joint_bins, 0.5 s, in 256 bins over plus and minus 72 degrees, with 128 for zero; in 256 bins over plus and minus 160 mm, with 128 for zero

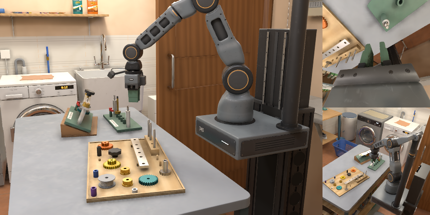R joints 31 17 114 0 49 0, 409 -207 149, 0 0 -100, -50 -87 0, 20. Torso joints 537. Base. Camera 804 1060 439, -36 -90 -24, -93 38 0

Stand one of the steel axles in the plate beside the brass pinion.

101 117 148 128 120 155 54 128 128 128 128
